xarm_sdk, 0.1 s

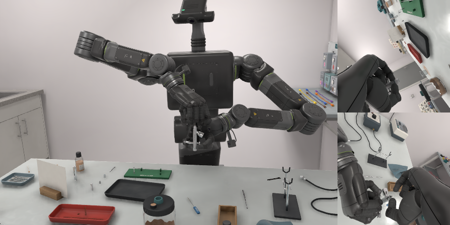R 443 -37 220, 1 3 -100, 60 80 3, 7, tips 17 31 106, 18 62 108, 6 44 74, -10 40 66, -21 39 59. L 446 -44 151, 91 -33 -24, 34 94 0, 0, tips 18 -35 106, 19 -55 108, 7 -45 62, -10 -43 56, -22 -42 51. Base. Camera 1378 -68 502, -97 -5 -24, -4 100 -4
right.set_servo_cartesian([442.8, -36.8, 220.1, 178.1, -0.5, 142.8])
right.set_gripper_position(61)
right.move_thumb(17.5, 31.0, 106.3)
right.move_index(18.2, 62.2, 107.6)
right.move_middle(5.8, 43.7, 74.1)
right.move_ring(-9.6, 40.0, 66.4)
right.move_little(-21.0, 39.4, 59.1)
left.set_servo_cartesian([445.8, -44.2, 151.5, 179.3, 76.1, 159.2])
left.set_gripper_position(0)
left.move_thumb(18.4, -35.3, 105.8)
left.move_index(18.7, -54.9, 107.7)
left.move_middle(6.6, -45.4, 62.4)
left.move_ring(-9.8, -43.5, 55.9)
left.move_little(-22.4, -42.5, 51.0)
base.move(0.0, 0.0, 0.0)

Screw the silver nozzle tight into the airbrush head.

right.set_servo_cartesian([443.3, -36.1, 219.3, 177.9, -0.8, 161.3])
right.set_gripper_position(48)
right.move_thumb(17.5, 32.6, 106.6)
right.move_index(17.8, 61.7, 107.5)
right.move_middle(5.8, 43.8, 74.4)
right.move_ring(-9.7, 40.3, 65.6)
right.move_little(-21.3, 39.9, 58.9)
left.set_servo_cartesian([445.7, -44.2, 151.4, 179.5, 76.1, 159.4])
left.move_thumb(20.7, -55.7, 93.5)
left.move_index(23.9, -35.0, 92.5)
left.move_middle(6.6, -45.4, 61.9)
left.move_ring(-9.9, -43.5, 56.0)
left.move_little(-21.6, -42.1, 50.2)
